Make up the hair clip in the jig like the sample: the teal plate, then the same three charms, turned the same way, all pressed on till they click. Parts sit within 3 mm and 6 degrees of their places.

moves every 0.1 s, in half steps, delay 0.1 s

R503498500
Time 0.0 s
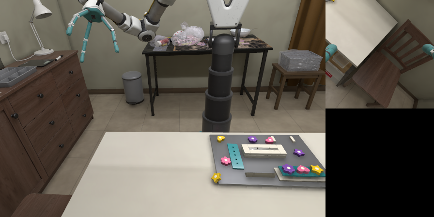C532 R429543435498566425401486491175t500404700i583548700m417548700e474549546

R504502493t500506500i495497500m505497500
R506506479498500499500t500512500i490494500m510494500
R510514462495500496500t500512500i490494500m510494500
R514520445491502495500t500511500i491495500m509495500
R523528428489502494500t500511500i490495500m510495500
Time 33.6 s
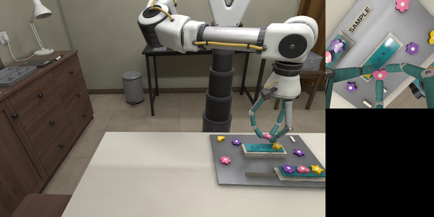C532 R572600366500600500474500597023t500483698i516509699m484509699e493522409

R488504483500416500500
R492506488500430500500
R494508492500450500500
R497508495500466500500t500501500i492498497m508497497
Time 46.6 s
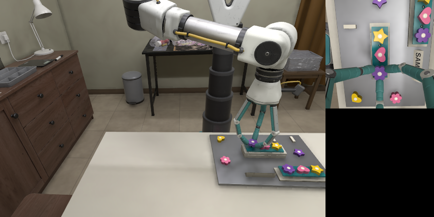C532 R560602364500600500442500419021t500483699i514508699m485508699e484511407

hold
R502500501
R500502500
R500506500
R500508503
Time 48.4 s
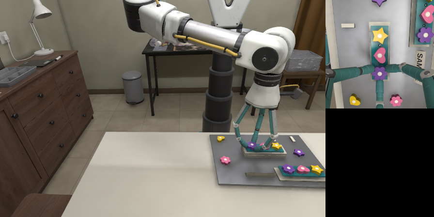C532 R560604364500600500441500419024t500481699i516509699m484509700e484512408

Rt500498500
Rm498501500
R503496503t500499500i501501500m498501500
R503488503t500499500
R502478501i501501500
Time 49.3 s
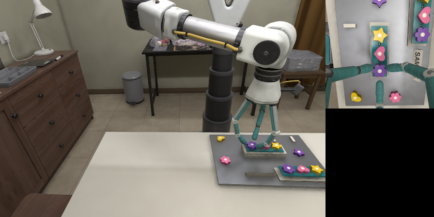C532 R559601364500600500441500419030t500479699i518511699m481511699e483510407

hold
hold
Rt500505500i496497500m504498500
R503496503502500501500t500504500i497498500
Rt500504500m504498500
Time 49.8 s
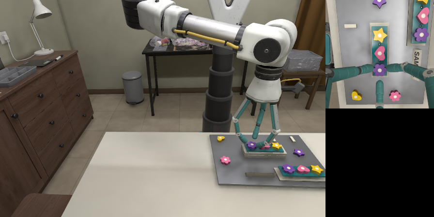C532 R560600364500600500441500419023t500483699i516509699m484509699e483510407

Rt500504500i497498500m504498500
Rt500504500m504498500
Rt500504500i497498500m504498500
Rt500504500i497498500m504498500
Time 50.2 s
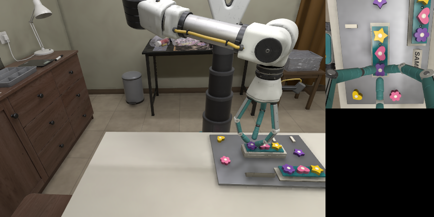C532 R560600364500600501441500419015t500487699i513507699m488507699e484510407

Rt500504500i497498500m504498500
Rt500504500i497498500m504498500
Rt500504500i497498500m504498500
Rt500504500i497498500m504498500
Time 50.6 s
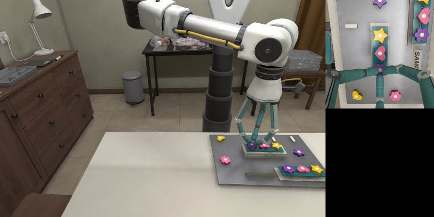C532 R560600364500600501441500419005t500492699i509505699m493504699e484510407

Rt500504500i497498500m504497500
Rt500504500i497498500m504497500
R502500501i497498501
R502504501i496498501
R502510501i495498500
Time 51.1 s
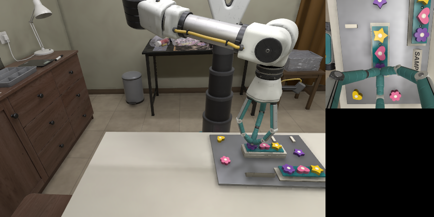C532 R560600364500600501441500419000t500495700i507504700m495504700e484510407

R502512501t500506498i494497497m507495497
R502512501t500507498i494497497m508495497
R503512503i494497497
R503516503
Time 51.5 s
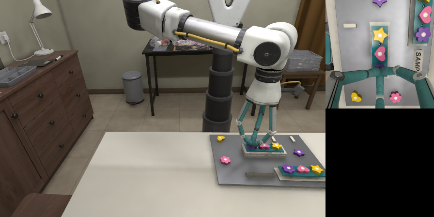C532 R559602364500600501441500419000t500495700i506503700m496503700e484511407

R503522503t500513495i486492493m516490493
R502526501t500520491i477486488m525485487
Rt500521491i475485487m527483486
hold
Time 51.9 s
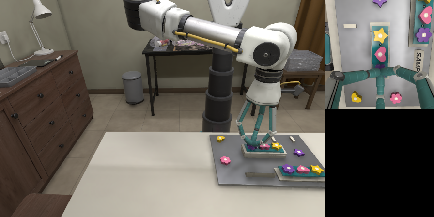C532 R560602365500600500441500419000t500497699i505503699m497503699e484511407

Rt500521491i475485487
hold
hold
R500496500
R497468500497500500500t500520492
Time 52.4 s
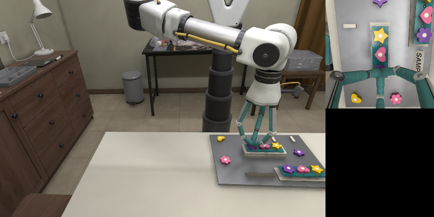C532 R560602365500600500441500419000t500497699i505503699m497503699e484511407

R486440499488500498500t500506496i489493493m512492493
R474420500477500494500t500479501i514508500m485507500
R458418501462500490500t500461501i532519501m466518500
R446426500452500489500t500463501i533520502m465520501
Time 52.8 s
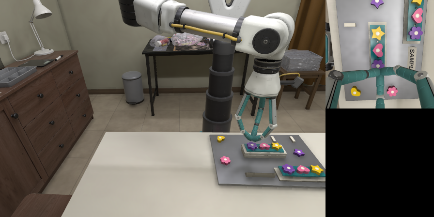C532 R557593363502600492441494419010t500486699i510505698m492505698e474505410

R437434498445500488500t500478500
R436442499442500491500
R436448499441500493500t500498500m498501500
R436454502441502496500
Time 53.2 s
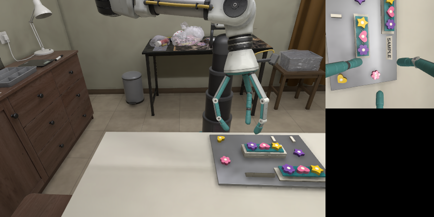C532 R546582360508591460440472425077t500455700i539522700m461523699e456500421

R435458501442502499500
R433462502443502503500
R440468500449504505500
R458474501458504504500
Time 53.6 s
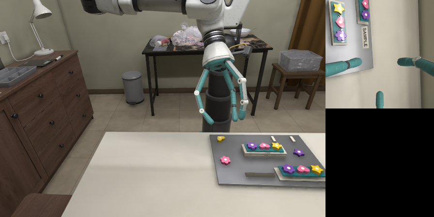C532 R534574358508572431439449439078t500455700i539523700m461523699e444501434

R493482505472500500500e495462496
R509488505483498499500e526386443
R493490499489502504500
R473492496e546352437
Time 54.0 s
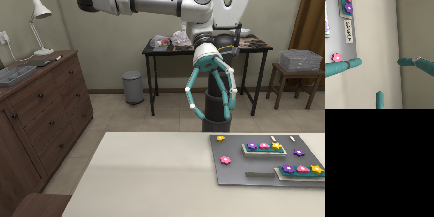C532 R531570358508559419439438450078t500455700i539523700m461523699e445489429

Re535394461
R486492499
R496500502502502501500
hold
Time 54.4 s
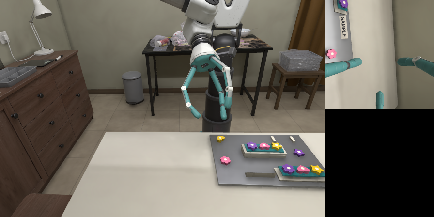C532 R527569357505558419440437451078t500455700i539523700m461523699e450476424

hold
hold
hold
hold
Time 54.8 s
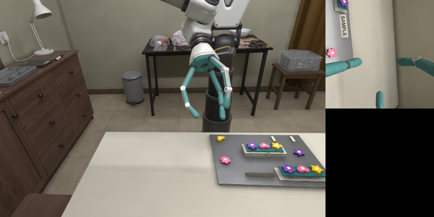C532 R527569358505558419439437451078t500455700i539523700m461523699e450476424

hold
hold
hold
hold
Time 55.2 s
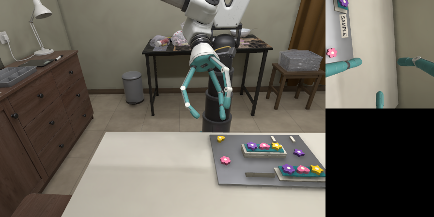C532 R527569358505558419440437451078t500455700i539523700m461523699e450476424

hold
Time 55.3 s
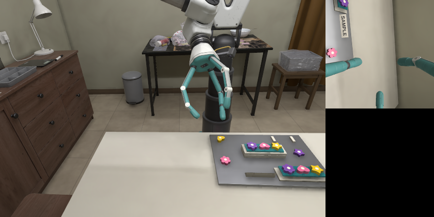C532 R527569358505558419440437451078t500455700i539523700m461523699e450476424

hold
hold
hold
hold
hold
hold
hold
hold
hold
hold
hold
hold
R502498501
done
